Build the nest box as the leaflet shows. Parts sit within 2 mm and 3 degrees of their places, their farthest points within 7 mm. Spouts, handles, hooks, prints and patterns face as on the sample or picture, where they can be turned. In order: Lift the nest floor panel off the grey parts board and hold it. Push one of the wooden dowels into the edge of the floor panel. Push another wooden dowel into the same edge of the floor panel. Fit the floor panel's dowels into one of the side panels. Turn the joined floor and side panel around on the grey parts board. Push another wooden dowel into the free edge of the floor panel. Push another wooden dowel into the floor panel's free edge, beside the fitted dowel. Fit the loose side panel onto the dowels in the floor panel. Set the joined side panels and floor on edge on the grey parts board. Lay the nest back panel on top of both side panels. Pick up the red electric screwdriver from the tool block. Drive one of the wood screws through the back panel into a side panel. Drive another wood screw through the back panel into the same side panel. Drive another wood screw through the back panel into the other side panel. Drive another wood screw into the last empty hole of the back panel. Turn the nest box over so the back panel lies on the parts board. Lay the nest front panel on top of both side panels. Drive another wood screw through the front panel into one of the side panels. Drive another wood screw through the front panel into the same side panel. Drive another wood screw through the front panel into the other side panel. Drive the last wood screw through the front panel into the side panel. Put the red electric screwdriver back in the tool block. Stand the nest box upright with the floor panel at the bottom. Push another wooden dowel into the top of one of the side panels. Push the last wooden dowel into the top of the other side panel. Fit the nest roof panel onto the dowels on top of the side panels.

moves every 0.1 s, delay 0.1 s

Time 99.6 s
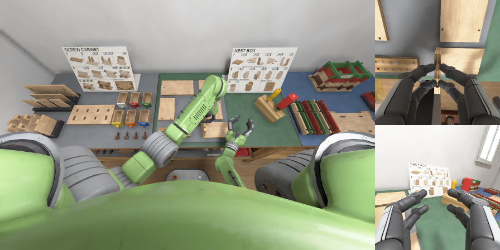C565 R573648326549500587586483451040t518472646i518528646m482528647r482472647e564619204 L524658334498600498600502501007t519511647i518488648m482491646r482509646e476608277 E500565

Lt500504499i500497499m500495500r500505500
Lm500496501r500504501
hold
L499499500
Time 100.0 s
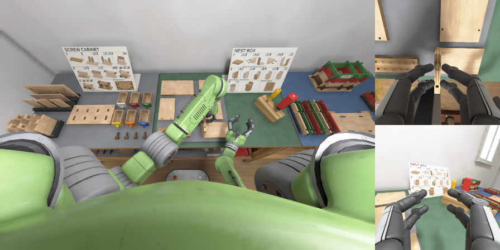C565 R573648326549500587586483451040t518472646i518528646m482528647r482472647e564619204 L525658334498600498600502501015t519515646i518485647m482486646r482514646e476608277 E500565

L499497500m500499500
L499495499
L499491498501500499500
L498489498501500498500
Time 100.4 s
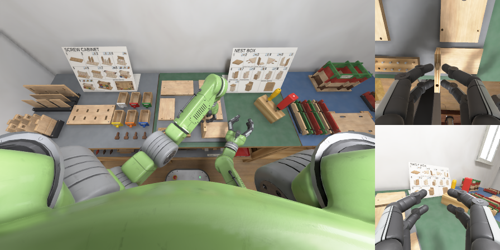C565 R573648326549500587586483451040t518472646i518528646m482528647r482472647e564619204 L524657334498600498600502501015t519515646i518484647m482485646r482515647e476608277 E500565

L498490499
L498492499501500499500
hold
hold
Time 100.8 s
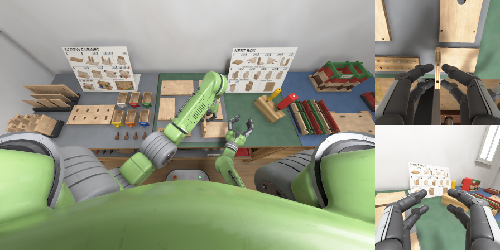C565 R573648326549500587586483451040t518472646i518528646m482528647r482472647e564619204 L524653334500600500600500501015t519515646i518484647m482485646r482515647e475607277 E500565

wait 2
Lt499497500i500503500m500503500r500497500
Lt499496500i500505500m500504500r500495500
Lt500496500m500504500r500495500
Lt500496500i500505500m500505500r500495500
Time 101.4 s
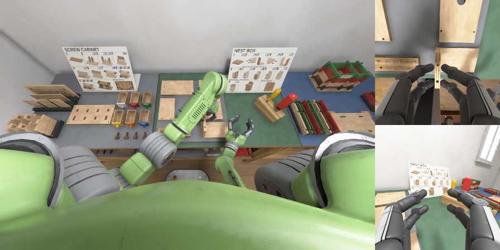C565 R573648326549500587586483451040t518472646i518528646m482528647r482472647e564619204 L524653334500600500600500501011t518513646i518486647m482487646r482513647e475607276 E500565

Lt500496500i500505500m500505500r500495500
Lt500496500i500505500m500505500r500495500
Lt500496500i500505500m500505500r500495500
Lt500496500i500504500m500504500r500497500
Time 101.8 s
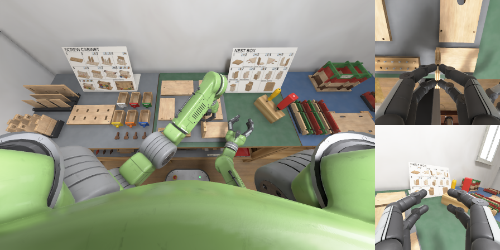C565 R573648326549500587586483451040t518472646i518528646m482528647r482472647e564619204 L524653334500600500600500501000t518508646i518492647m482492647r482507647e475607276 E500565

Lt500490495i500516492m500516492r500484492
L500500499t500476486i500535477m500535477r500465476
Lt500483491i500526485m500526485r500473484
L499501499t500491495i500515492m500515492r500484492
L499502499t500499499i500504498m500504498r500495498
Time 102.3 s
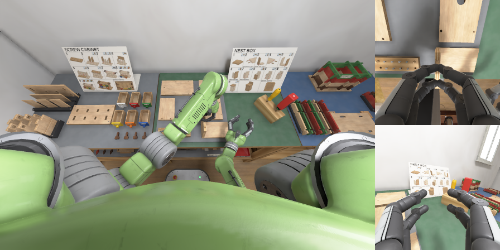C565 R573648326549500587586483451040t518472646i518528646m482528647r482472647e564619204 L524653334500600500600500501000t518505646i518495646m482495646r482505646e475607276 E500565

L499504499499499500500t500499499i500504498m500504498r500496498
L499506499t500499499i500503498m500504498
L499508500
L499510499
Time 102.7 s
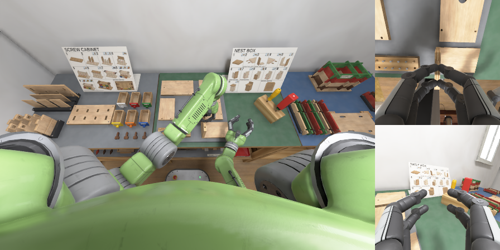C565 R573648326549500587586483451040t518472646i518528646m482528647r482472647e564619204 L524655333500600499600500502000t518507646i518495646m482493647r482506647e475608277 E500565

L499512499m500504498
L499513499t500492496i500512495m500513493r500487493
L499514499t500495498i500507498m500509496r500491496
L499515499
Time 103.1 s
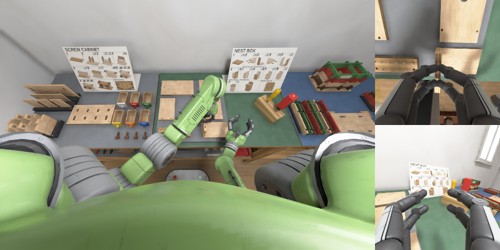C565 R573648326549500587586483451040t518472646i518528646m482528647r482472647e565619204 L525658334500600500600500502000t518507645i518496644m482494646r482505646e475610277 E500565

L499517499t500495499
L498518499i500507498r500491496
L498519499i500508499
L498521499m500509496r500490496
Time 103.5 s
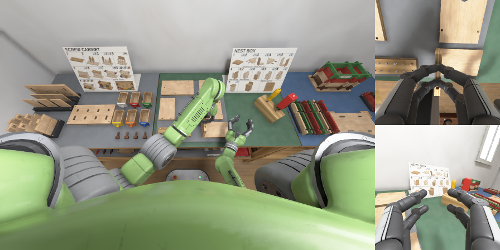C565 R573648326549500587586483451040t518472646i518528646m482528647r482472647e565619205 L525660335501600502600499502000t518506646i518495644m482494646r482505646e475611277 E500565

L498521499497501501500
hold
hold
hold
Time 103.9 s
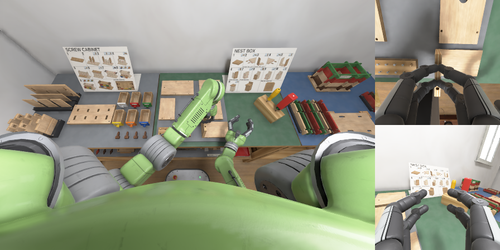C565 R573648326549500587586483451040t518472646i518528646m482528647r482472647e565619206 L525660335501600503600499502000t518507646i518495644m482494646r482505647e475612277 E500565

hold
hold
hold
hold
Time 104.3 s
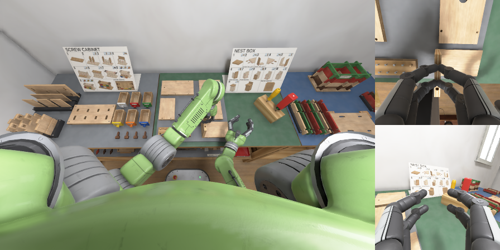C565 R573648326549500587586483451040t518472646i518528646m482528647r482472647e565619205 L525660335501600503600499502000t518508646i518494645m482493646r482505646e475612277 E500565

L497516499t500496499i500507498m500506499r500495499
L497513499498500501500t500499500i500501499m500501500r500499500
L498508499499500501500t500501500i500500499m500499500r500501500
L498501499500500500500t500501499i500499499m500498500r500502500
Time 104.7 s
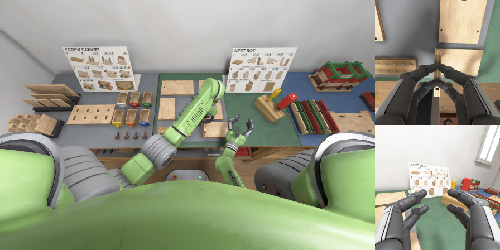C565 R573648326549500587586483451040t518472646i518528646m482528647r482472647e565619205 L525661334501600501600499502000t518509647i518492646m482493646r482505646e475611277 E500565

L497493498501499500500t500502499i500499499m500497500r500503500
L497487498501496500500t500502499i500498500m500497500r500503500
L495485498501493499500t500507500i500492501m500493500r500509500
L492488497501490499500t500506500i500493501r500509500
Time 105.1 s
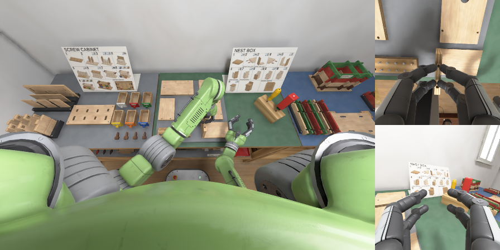C565 R573648325549500587586483451040t518472646i518528646m482528647r482472647e564619203 L524658333501600502600499505004t518511646i518491645m482491646r482507646e474610274 E500565

L490493496500486500500m500494501r500508501
L489497496499484501500
L488498497499483501500
L488499497499483500500i500499500
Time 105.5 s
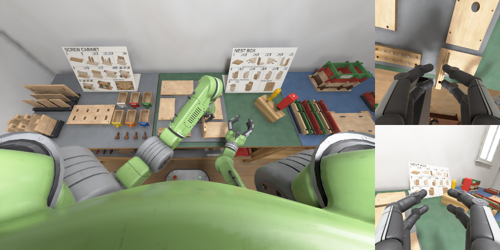C565 R573648326549500587586483451040t518472646i518528646m482528647r482472647e565619204 L520654332501600502597499524017t518517646i518484646m482484646r482516647e472610273 E500565

L488501496499483500500
L487502495500483500500
L487503495500483500500
L488506496499482500500
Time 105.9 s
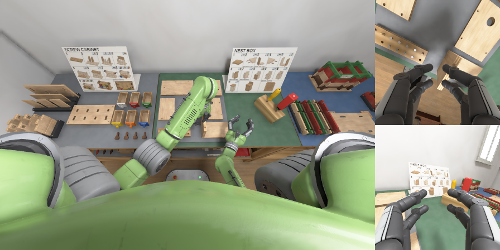C565 R573648326549500587586483451040t518472646i518528646m482528647r482472647e564619204 L515654330500600502588499548017t518517646i518483646m482483647r482517647e469612271 E500565

L488510496499482500500
L488515496499483500500
L488521496499483500500
L488527496499483500500
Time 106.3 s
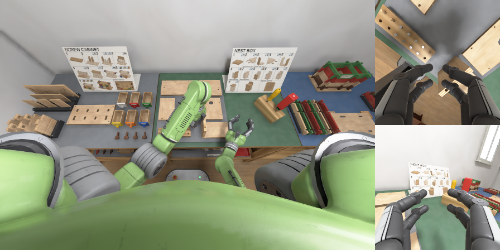C565 R573648326549500587586483451040t518472646i518528646m482528647r482472647e565619204 L510659329500600501572499570017t518517646i518483646m482483647r482517647e466616269 E500565

L489531496500485500500
L491533497500487500500
L493529498500491500500
L496523499500494500500
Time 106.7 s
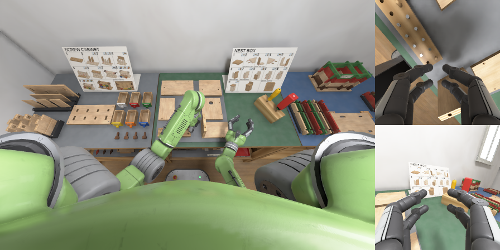C565 R573648326549500587586483451040t518472646i518528646m482528647r482472647e565619204 L506672327500600500553500585017t518517646i518483646m482483647r482517647e463624265 E500565

L498515499
L499507499
L499502500
hold
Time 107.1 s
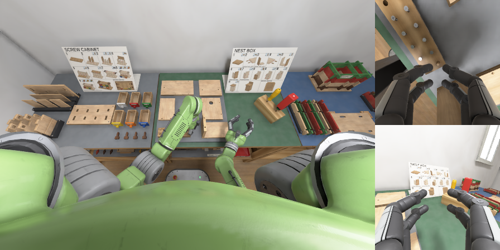C565 R573648326549500587586483451040t518472646i518528646m482528647r482472647e565619204 L505679327500600500549500587017t518517646i518483646m482483647r482517647e462627264 E500565

hold
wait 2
L500502499
L500504499
L500507499
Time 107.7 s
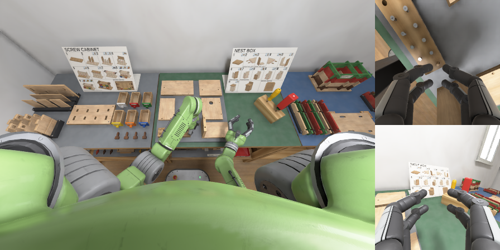C565 R573648326549500587586483451040t518472646i518528646m482528647r482472647e565619204 L505680327500600500549500587017t518517646i518483646m482483647r482517647e462628264 E500565

L499508500
L499507500
L499506499
L500505499
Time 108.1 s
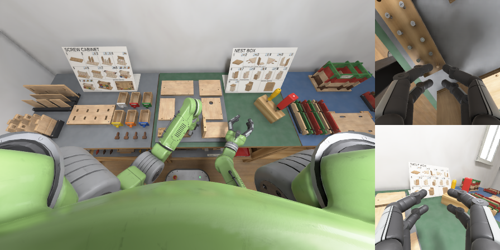C565 R573648326549500587586483451040t518472646i518528646m482528647r482472647e565619204 L505683327500600500549500587017t518517646i518483646m482483647r482517647e462629264 E500565

L500503499
hold
L499500500
hold
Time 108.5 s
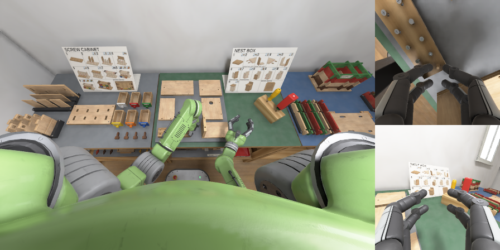C565 R573648326549500587586483451040t518472646i518528646m482528647r482472647e565619204 L505684327500600500549500587017t518517646i518483646m482483647r482517647e462629264 E500565

hold
Lt500498500i500502500m500503500r500497500
Lt500496500i500504500m500505500r500495500
Lr500494500
Lt500496501i500504501m500505500r500494500
Lt500496500i500504500m500505500r500494500
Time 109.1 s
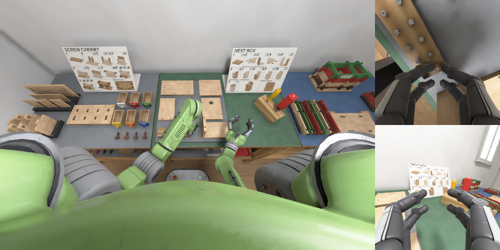C565 R573648326549500587586483451040t518472646i518528646m482528647r482472647e565619204 L505684327500600500549500587011t518513646i518486646m482488647r482512647e462629264 E500565

Lt500496500i500505500m500505500r500494500
Lt500495500i500506500m500505500r500494500
Lt500499499i500501499m500501499r500498499
Lt500496498i500506497m500505497r500495497
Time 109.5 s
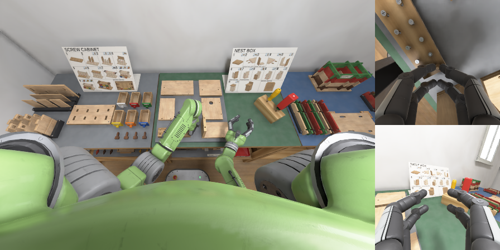C565 R573648326549500587586483451040t518472646i518528646m482528647r482472647e565619204 L505684327500600500549500587005t518510647i518489648m482492647r482506647e462629264 E500565

Lt500493496i500511494m500509495r500491494
Lr500491495
Li500510496
hold
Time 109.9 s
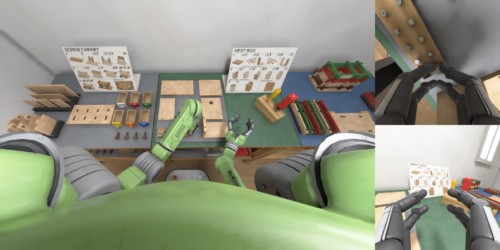C565 R573648326549500587586483451040t518472646i518528646m482528647r482472647e565619204 L505684327500600500549500587003t518509646i518490646m482493645r482505645e462629264 E500565

Lr500492497
hold
hold
L499498499
L499495499
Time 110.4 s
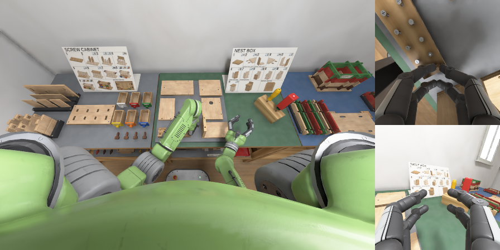C565 R573648326549500587586483451040t518472646i518528646m482528647r482472647e565619204 L505684327500600500549500587003t518509646i518490646m482493645r482505646e462629264 E500565

L500490499
L501484499500501500500
L501475499500503500500
L503466498500505500500
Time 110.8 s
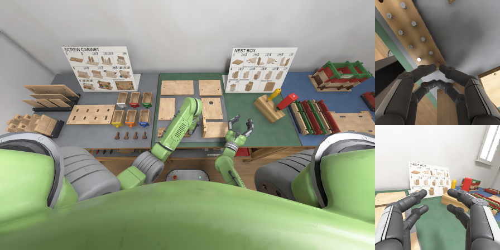C565 R573648326549500587586483451040t518472646i518528646m482528647r482472647e565619204 L505680327500600500550500587003t518509646i518490646m482493645r482505646e462628264 E500565

L505459497500508500500
L507455496500511500500
L509456495500514500500
L510462494500516500500
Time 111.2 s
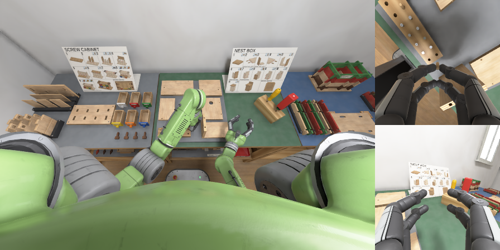C565 R573648326549500587586483451040t518472646i518528646m482528647r482472647e565619204 L507663326501600501559499581003t518509646i518490646m482493645r482505646e463620265 E500565

L511471494499518500500
L511479494499518501500
L511485495500518500500
L512489494500518500500
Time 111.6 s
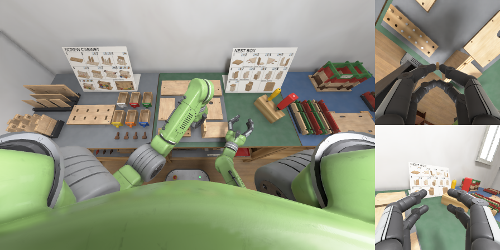C565 R573648326549500587586483451040t518472646i518528646m482528647r482472647e565619204 L512650324500600500578500563003t518509646i518490646m482493645r482505646e466611267 E500565

L511492494500518500500
L511493493500518499500
L511496493500519499500
L511498494500518500500e506500502
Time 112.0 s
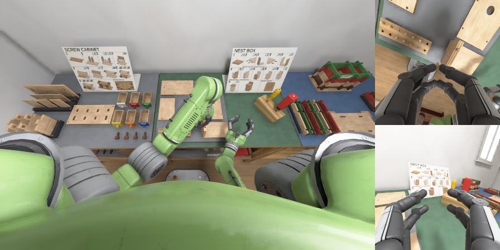C565 R573648326549500587586483451040t518472646i518528646m482528647r482472647e564619204 L517646321500600500592500539003t518509646i518490646m482493645r482505646e468607267 E500565

L511503494500518500500e506503502
L511506495500517500500e505503500
Re500499500 L509508495500514499500e503505500
L506510497500510499500
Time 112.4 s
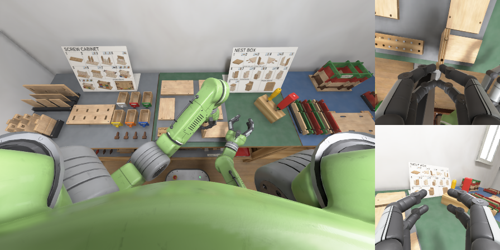C565 R573648326549500587586483451040t518472646i518528646m482528647r482472647e565619204 L523646319500600500599500512003t518509646i518490646m482493645r482505646e470606267 E500565

L503508498500506500500
L500505498
L499502499
L499501499
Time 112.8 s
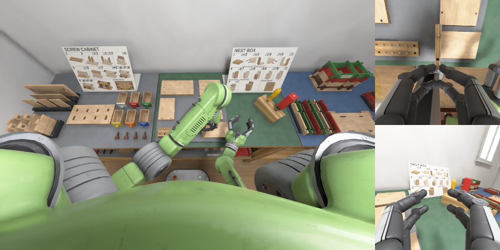C565 R573648326549500587586483451040t518472646i518528646m482528647r482472647e565619204 L525650318500600500600500502003t518509646i518490646m482493645r482505646e471608267 E500565

hold
hold
hold
L499502500500501500500
L499505501
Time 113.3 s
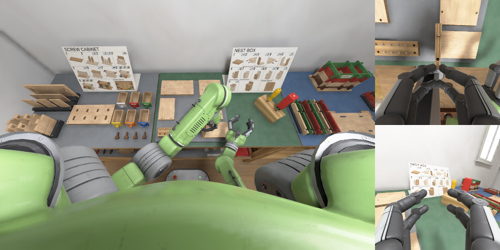C565 R573648326549500587586483451040t518472646i518528646m482528647r482472647e565619204 L525650318500600500600500502003t518509646i518490646m482493645r482505646e471609267 E500565

L500508502
L500509502
L500509501
L499507500
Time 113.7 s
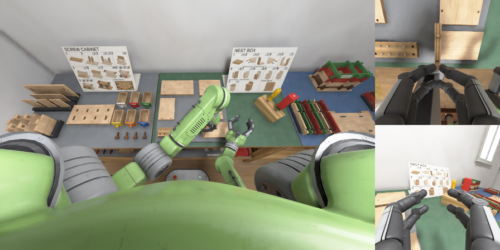C565 R573648326549500587586483451040t518472646i518528646m482528647r482472647e565619204 L525654319500600499600500501003t518509646i518490646m482493645r482505646e471611267 E500565

L499505499
L499504499
L499504499
L499504500
